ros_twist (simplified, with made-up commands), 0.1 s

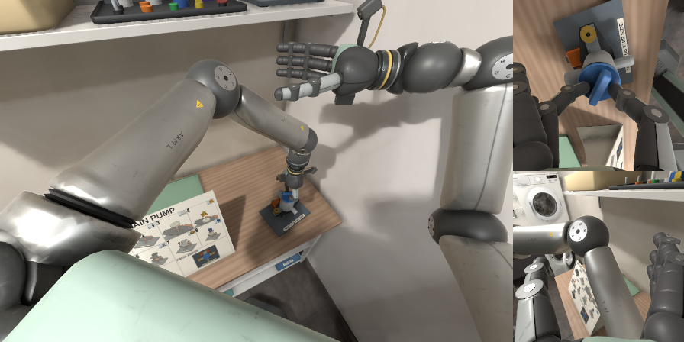R 474 85 673, -23 97 -7, 97 23 -2, 126, tips 0 -75 145, 23 74 147, 0 74 147, -23 74 147. L 578 30 171, 0 0 -100, -84 -55 0, 23, tips 0 21 145, 23 -90 139, 0 -19 147, -23 -87 140. Base. Camera 131 24 809, 62 21 -76, 32 -95 0

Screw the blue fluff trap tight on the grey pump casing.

right_twist: {linear: {x: 0.000, y: 0.000, z: 0.000}, angular: {x: 0.00, y: 0.00, z: 0.00}}
right_gripper: {position: 0.126}
right_thumb: {thumb_x: 0.000, thumb_y: 0.000, thumb_z: 0.000}
right_index: {index_x: 0.000, index_y: 0.000, index_z: 0.000}
right_middle: {middle_x: 0.000, middle_y: 0.000, middle_z: 0.000}
right_ring: {ring_x: 0.000, ring_y: 0.000, ring_z: 0.000}
left_twist: {linear: {x: 0.003, y: -0.005, z: 0.003}, angular: {x: 0.00, y: 0.00, z: 0.86}}
left_gripper: {position: 0.044}
left_thumb: {thumb_x: 0.000, thumb_y: 0.027, thumb_z: 0.001}
left_index: {index_x: 0.000, index_y: -0.009, index_z: -0.005}
left_middle: {middle_x: 0.000, middle_y: -0.032, middle_z: 0.001}
left_ring: {ring_x: 0.000, ring_y: -0.031, ring_z: -0.026}
cmd_vel: {linear: {x: 0.000, y: 0.000}, angular: {z: 0.00}}
